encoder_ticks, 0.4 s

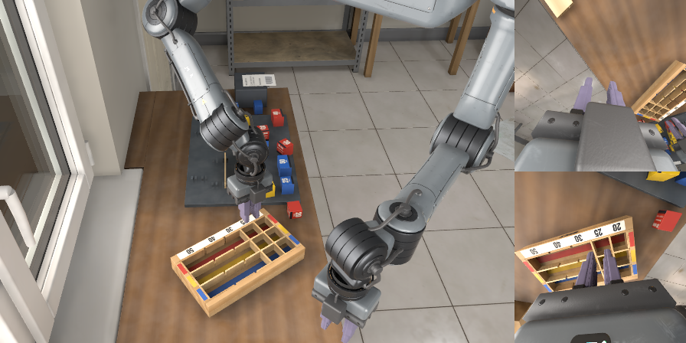R joints 39 33 -93 95 -58 -44 70, 278 -134 103, 0 0 -100, -94 34 0, 17. L joints 5 -2 2 92 -21 -97 20, 460 214 204, 0 0 -100, 0 -100 0, 30. Torso joints 621. Base. Camera 895 374 946, -59 -46 -66, -63 78 1
2493,2423,995,3132,1391,1550,2842,17,2108,2020,2065,3091,1809,940,2273,30,621,0,0,2048

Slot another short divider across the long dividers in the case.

2420,2640,964,3267,1566,1542,2835,17,2108,2022,2063,3089,1809,943,2274,30,623,0,0,2048
